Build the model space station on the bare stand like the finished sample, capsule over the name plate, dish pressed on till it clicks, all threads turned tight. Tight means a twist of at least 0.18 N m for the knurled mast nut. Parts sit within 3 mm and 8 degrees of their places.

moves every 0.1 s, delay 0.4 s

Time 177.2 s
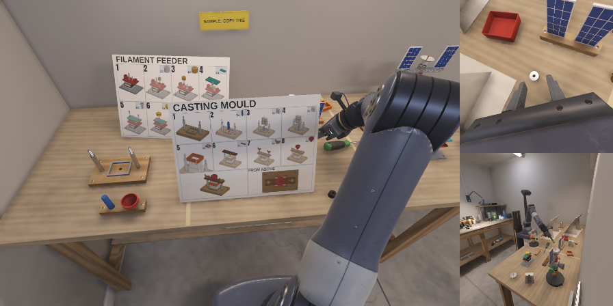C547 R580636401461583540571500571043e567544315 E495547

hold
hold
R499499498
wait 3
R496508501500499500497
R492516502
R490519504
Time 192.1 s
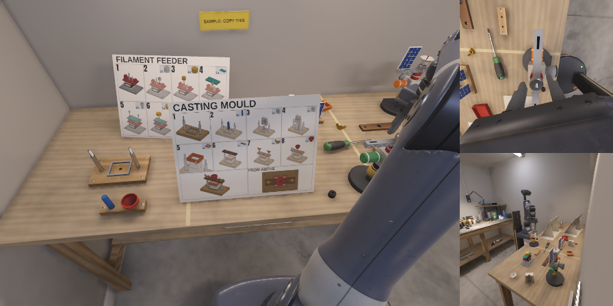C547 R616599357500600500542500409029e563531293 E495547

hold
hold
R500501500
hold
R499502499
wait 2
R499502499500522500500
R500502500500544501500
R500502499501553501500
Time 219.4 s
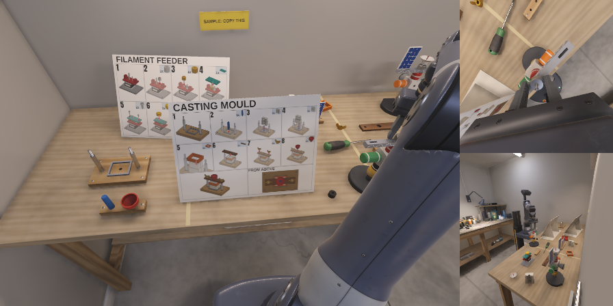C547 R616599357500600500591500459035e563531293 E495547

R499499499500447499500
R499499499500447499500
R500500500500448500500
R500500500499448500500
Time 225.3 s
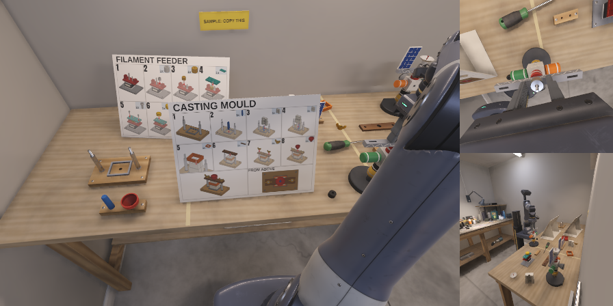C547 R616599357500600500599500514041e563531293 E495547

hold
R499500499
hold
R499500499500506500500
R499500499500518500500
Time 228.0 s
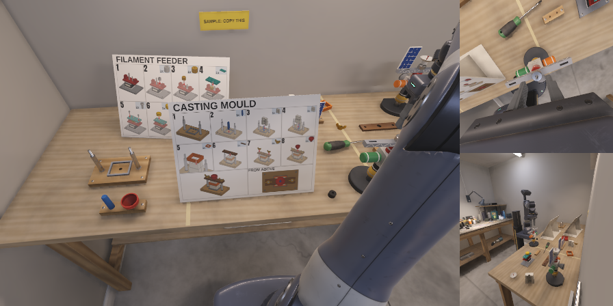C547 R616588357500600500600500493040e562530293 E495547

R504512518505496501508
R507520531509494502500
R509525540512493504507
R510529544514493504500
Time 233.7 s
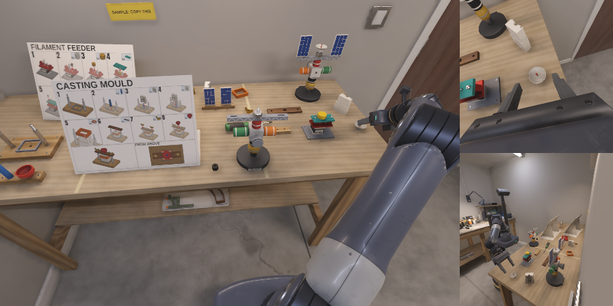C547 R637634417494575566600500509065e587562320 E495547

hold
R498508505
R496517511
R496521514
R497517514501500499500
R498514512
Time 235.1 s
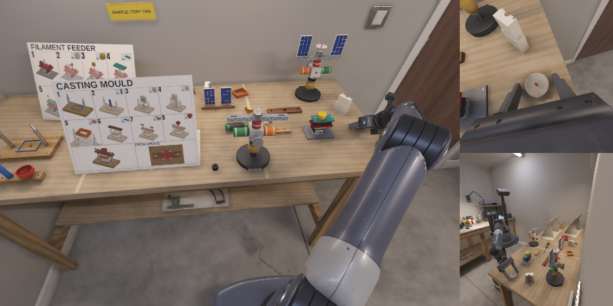C547 R636645426494574567600500509065e589571327 E495547

R500499499500500500460
R499499499500500500490
R499499499500500500490
R499499499500500500490
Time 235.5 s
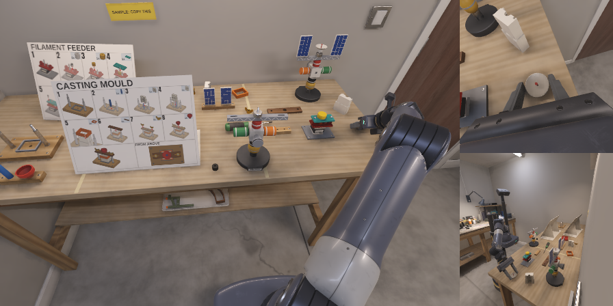C547 R636645426494574567600500509045e589572327 E495547

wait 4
R499489499
R497478500
R489472500500498500500
R480471500500497500500
R472471500500496500500
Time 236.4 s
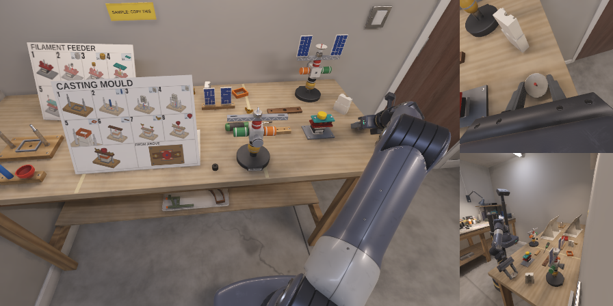C547 R635645426494575566600500509044e588571326 E495547

R467473499500495500500
R463474497500494500500
R462473496500494500500
R461473495500494500500
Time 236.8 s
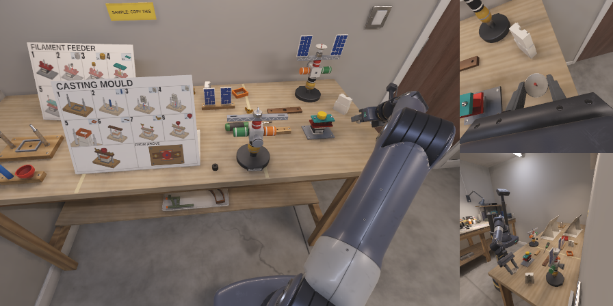C547 R630634426492574566599500512044e584563324 E495547

R459473493500493500500
R457474490500493501500
R456474488500493501500
R454473485500493500500
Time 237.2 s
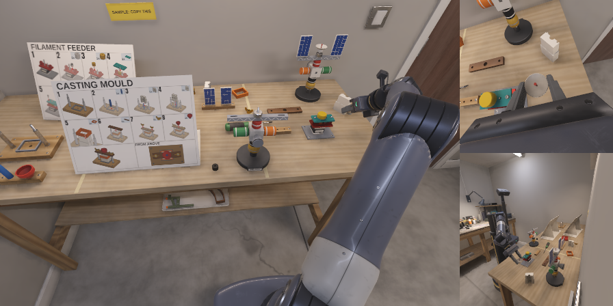C547 R614623426487574565598499520044e575553320 E495547

R454473483500492500500
R453474480500492500500
R453476478499492500500
R453477475499492500500
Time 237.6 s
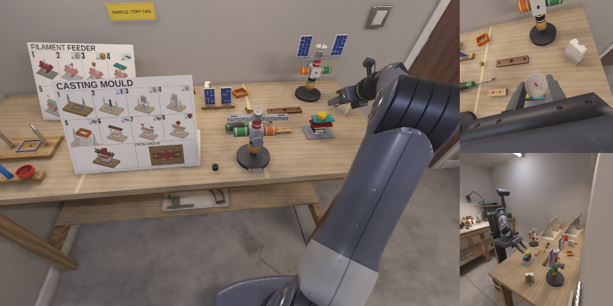C547 R593610421480574564595500531044e565542313 E495547

R454479473500492501500
R455481471500492501500
R456482469500492500500
R460485469500493500500
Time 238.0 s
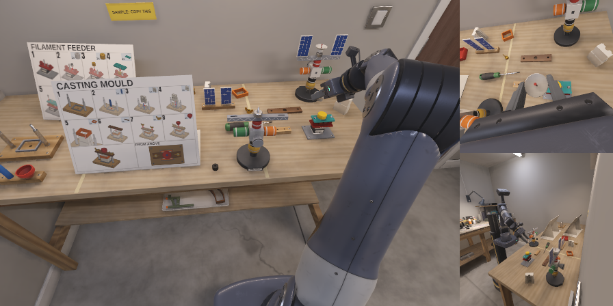C547 R575601413473575561591499541044e555533303 E495547

R462487468500493500500
R464489468499493500500
R467490468499493500500
R470492469500493501500
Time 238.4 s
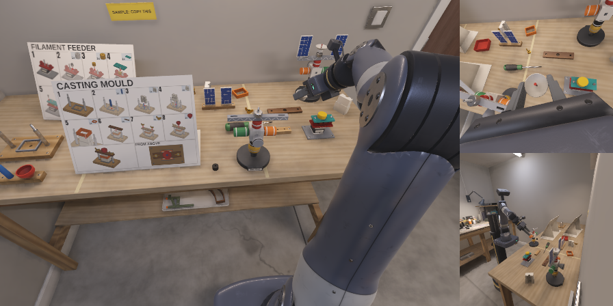C547 R556593401467574558586499551044e547526289 E495547

R473493470500494501500
R479496476500495500500
R485497482499496500500
R491499488499497500500
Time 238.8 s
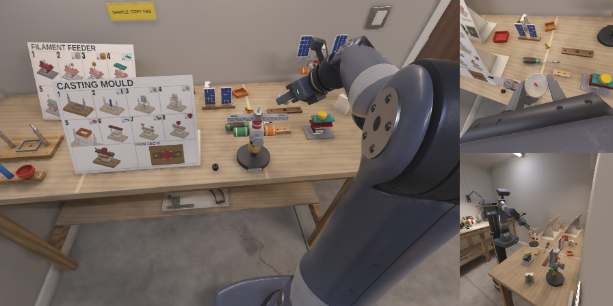C547 R541589387461575554581499559044e542523276 E495547

R495499493
R498499497
hold
hold
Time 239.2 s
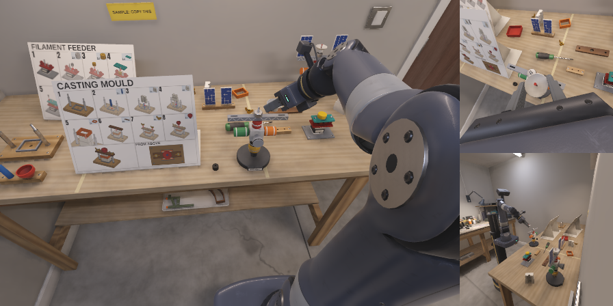C547 R532587378457575551577500564044e540522268 E495547

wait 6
R501500500
hold
hold
hold
R494501507
R487502515
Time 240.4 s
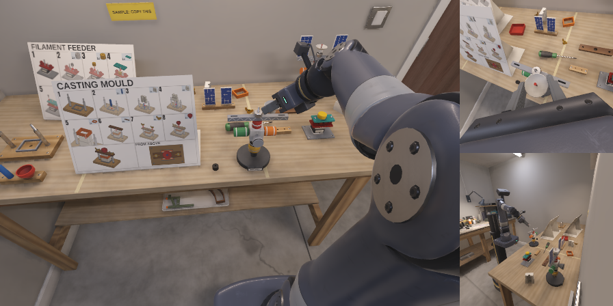C547 R531587377457575551576500565044e539522268 E495547

R484503520
R485503519
R490505513
R495507506
R498507502
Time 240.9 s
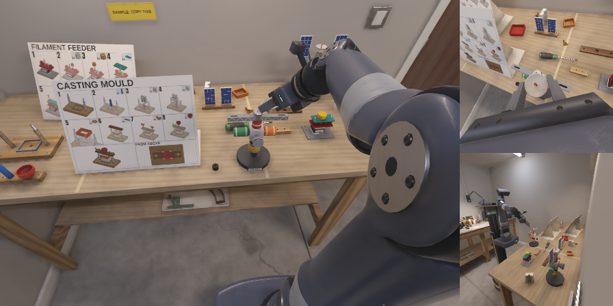C547 R527588382457575550576500565044e540522273 E495547

R499507500
R501505499500500500500
hold
hold
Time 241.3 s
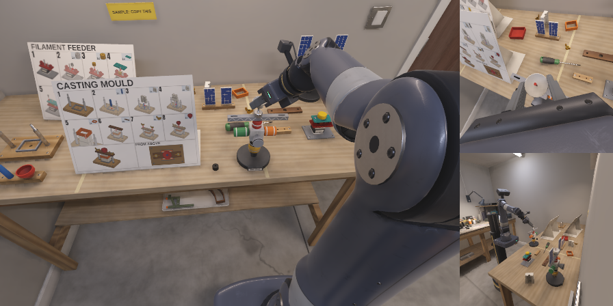C547 R524590386457575551576500565044e540523276 E495547

R501502499
R501505499
R501505499
R501507499
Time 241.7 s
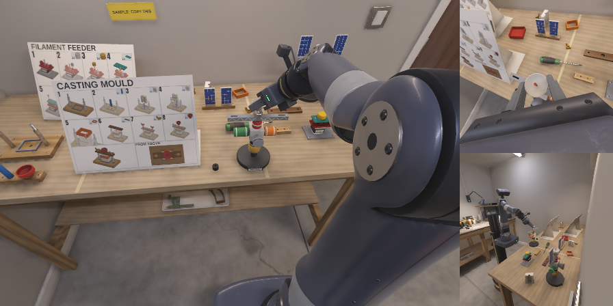C547 R524592386457574551576500565044e540523277 E495547

R501509499
R501510500
R501510499
hold
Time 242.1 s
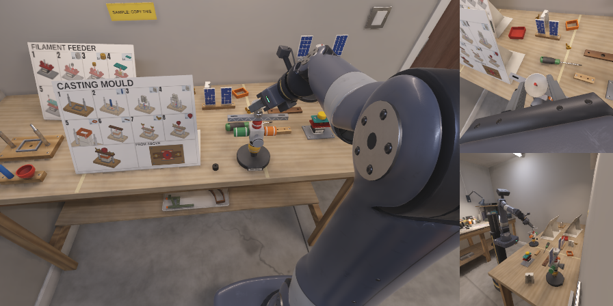C547 R524593386457574552576500565044e540523277 E495547

hold
R501507499
R501504499
R501501499
R501498499
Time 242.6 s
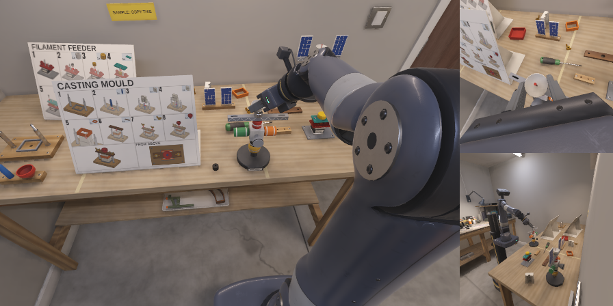C547 R524593386456573552576500565044e540523277 E495547

hold
R501497499
hold
hold
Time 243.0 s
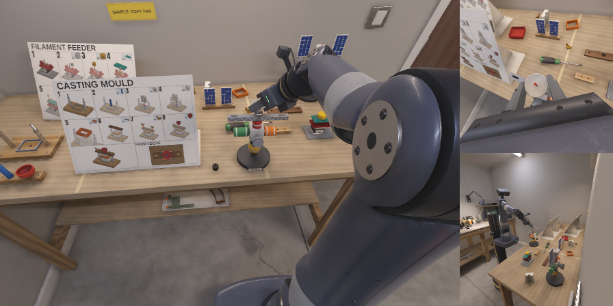C547 R524593386457574551576500565044e540523277 E495547

R501497499501500500511
hold
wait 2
R502498497
R505493494
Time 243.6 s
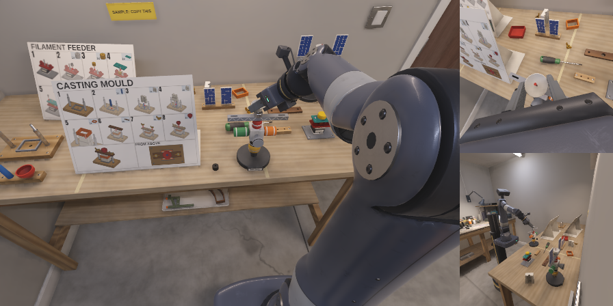C547 R524592386457574551576500565055e540523277 E495547

R509486490
R511481488
R512480486
R512480486
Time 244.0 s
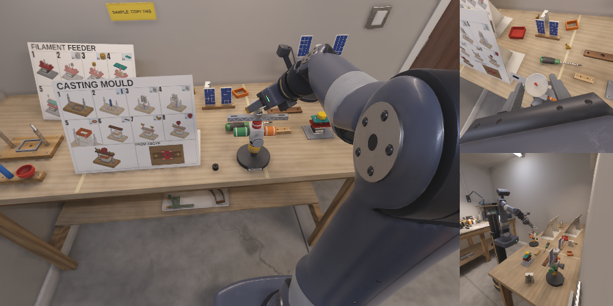C547 R524591385457574551576500565055e540523275 E495547

R510483488
R507487492
R504492495
hold
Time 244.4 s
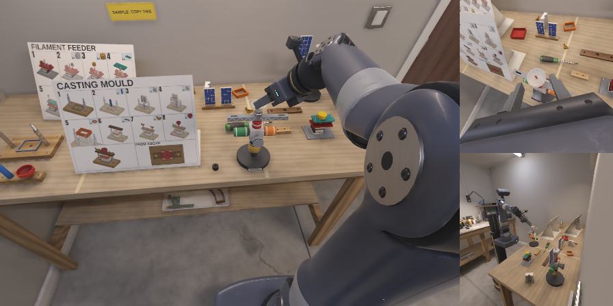C547 R529583379457574551576500565055e539522269 E495547

hold
hold
R501500500 B501503500
B505512500
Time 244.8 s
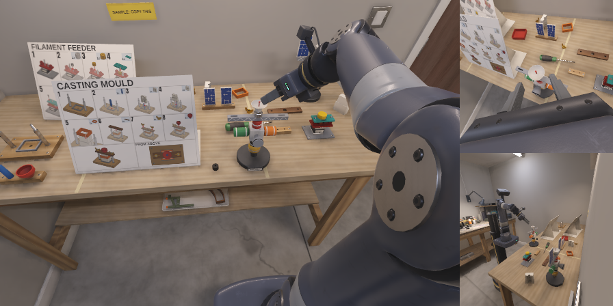C547 R531579377457574551576500565055e539522266 E495547

B510525500
B515537500
B518546499
B521553499
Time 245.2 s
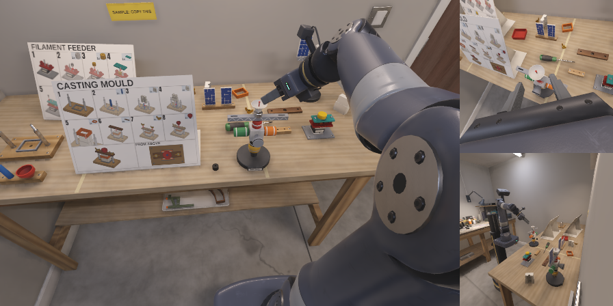C547 R531579377456574551576500565055e538522266 E495547

B522557499
B523558500
B521554500
B519548499
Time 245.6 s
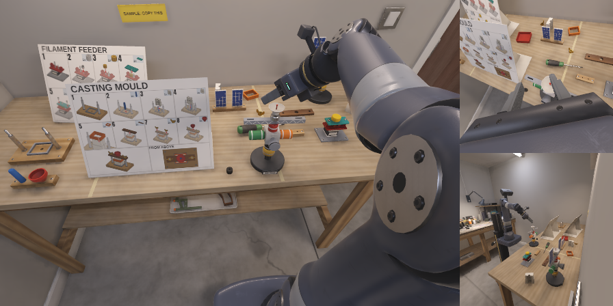C547 R531579377457574551576500565055e536522267 E495547

B516539499
B512529500
B506516500
hold
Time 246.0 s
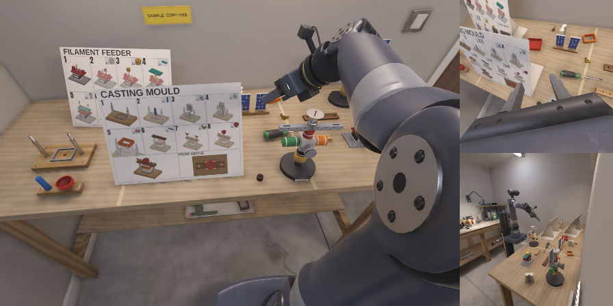C547 R532579377457574551576500565055e537522267 E495547

hold
hold
hold
R506501508501504500500
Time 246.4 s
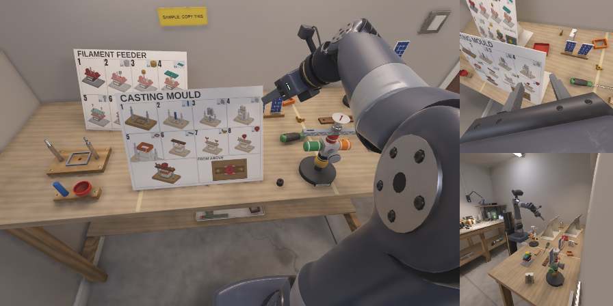C547 R532579377457574551576500565055e540522266 E495547

R513502518501508500500
R521504530502513500500
R527505539504518500503
R531505544506520500500
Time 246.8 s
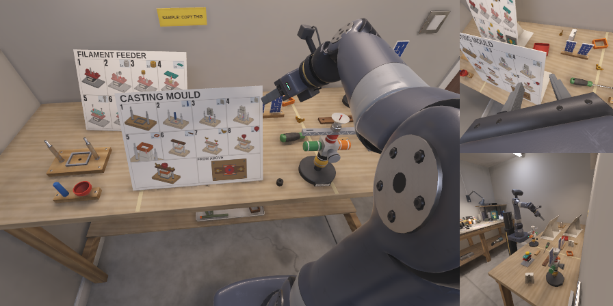C547 R532579377457574552577500564055e539522267 E495547

R532505544506520501500
R529507543506518501500
R524509541506515501500
R519513539505512501500
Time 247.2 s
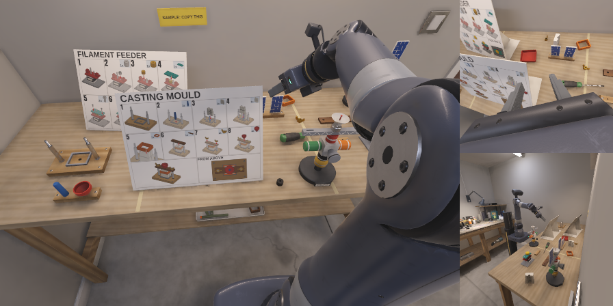C547 R543581394472571564590497543058e541523276 E495547

R516519540503510501500
R509526540502507502500
R503533540501505502500
R499539539500504501500
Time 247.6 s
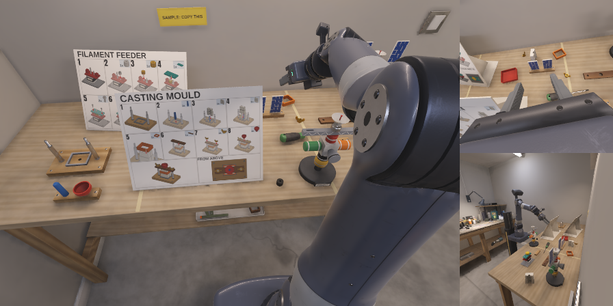C547 R553585409485566573597496523058e544526289 E495547

R496541537499503501500
R495541532499502501500
R494538527499501501500
R495530519499501501500
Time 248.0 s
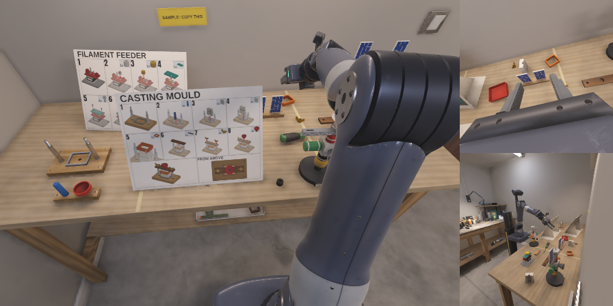C547 R556599429491565575599498513058e546533307 E495547

R497521512
R498512506
R498506504
R499502501
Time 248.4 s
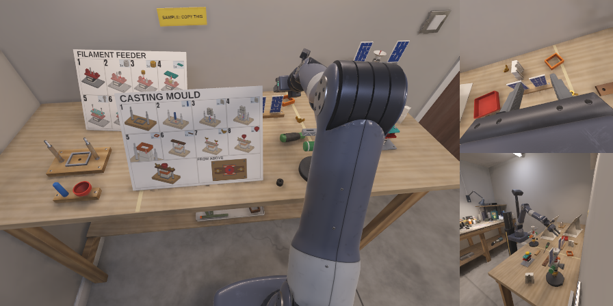C547 R554615441492567574599500511058e547543321 E495547

hold
hold
R500499499
hold
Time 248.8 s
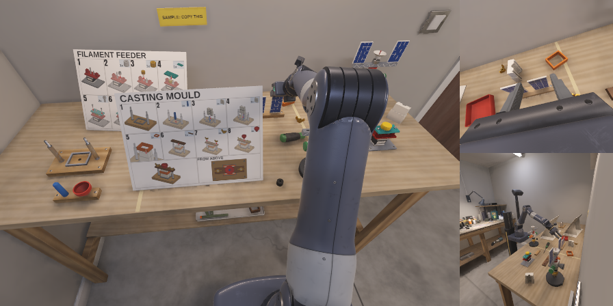C547 R554619443492567574599500511058e546546324 E495547

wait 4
R500499498
hold
hold
hold
R500507502
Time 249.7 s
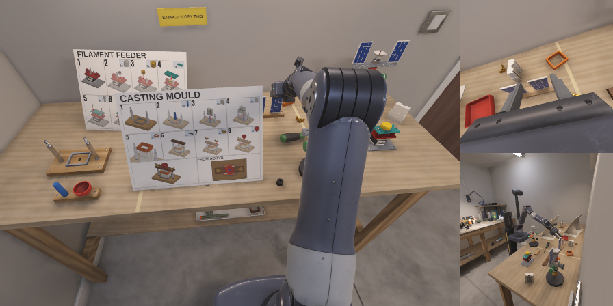C547 R553619443492567574599500511058e546546324 E495547

R500516505
R500520508
R500517510500501500500
R499513510
R499509508
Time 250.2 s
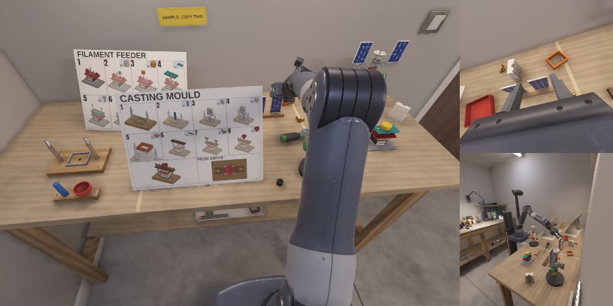C547 R553621444492567574599500511058e547547326 E495547

R500504504
hold
hold
R500499499500500500460
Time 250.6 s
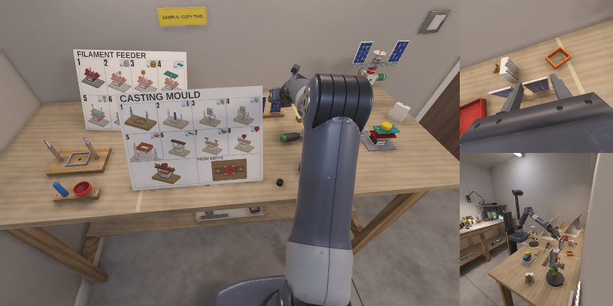C547 R553629449493567574600500510058e547552331 E495547

R500499499500500500460
R500499499500500500460
R500499499500500500460
R501499499500500500490
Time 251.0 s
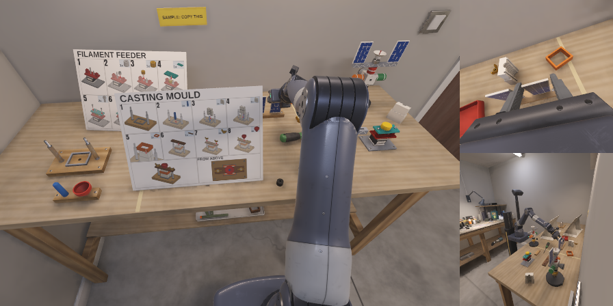C547 R553629449493567574600500510055e547553331 E495547

R501499499500500500490
R500499499500500500490
R500499499
hold
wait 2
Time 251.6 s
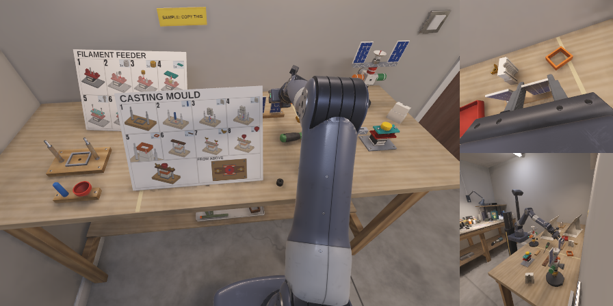C547 R553629449493567574600500510047e547553331 E495547

R501491499
R503482497
R512476491
R522475484499501500500
R531474477499502500500
R536474471499502500500
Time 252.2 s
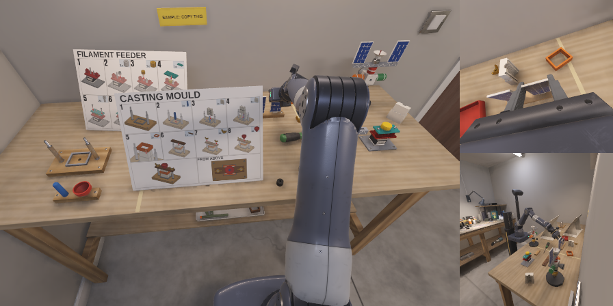C547 R553626449493567574600500510047e547552330 E495547

R536473468499502500500
R535474465498502500500
R534474463
R531474462499501500500
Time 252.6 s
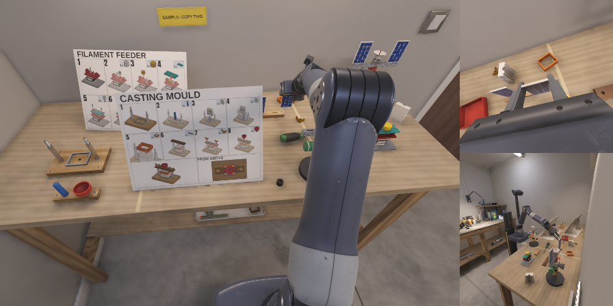C547 R565615440494568573600500508047e551544321 E495547

R529474459
R527475457499501500500
R524476457500501500500
R521477457500501500500
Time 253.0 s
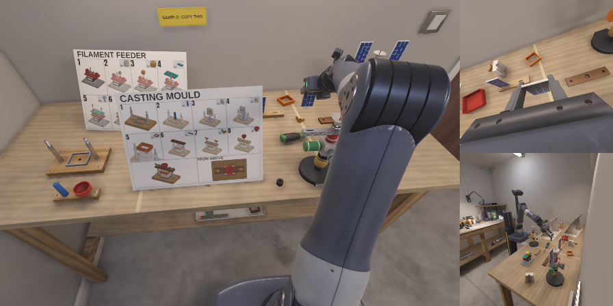C547 R580604424496569572600500506047e554535308 E495547

R518478456500501500500
R515479457
R512481458501500500500
R510482459501500500500
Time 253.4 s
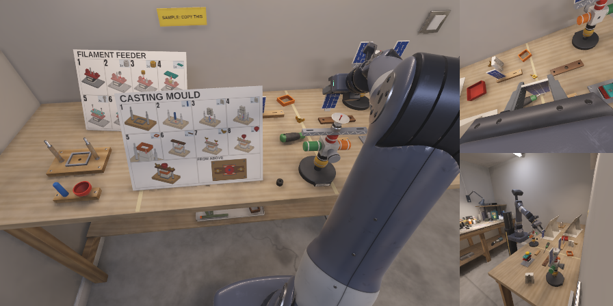C547 R590594406497569573600501504047e554528293 E495547

R507484461501500500500
R504486464501500499500
R502489472
R501493481501500500500
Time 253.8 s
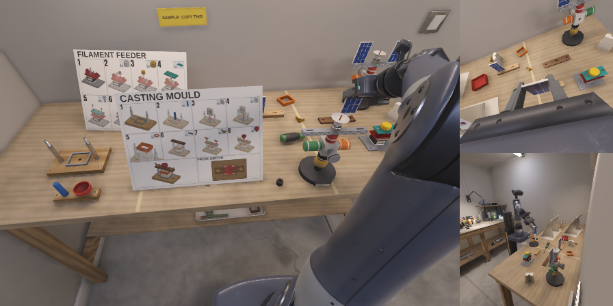C547 R595586388497568574600501504047e549524279 E495547

R501496488
R500497492
hold
hold
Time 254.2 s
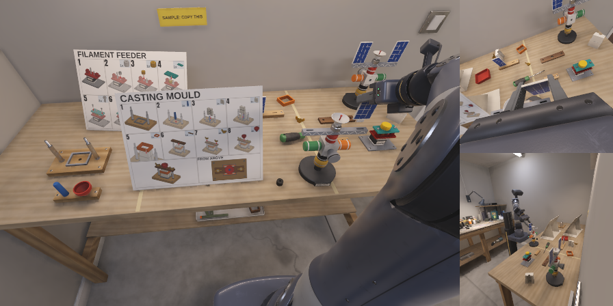C547 R596581376497566575600500504047e544522270 E495547

hold
hold
hold
hold
hold
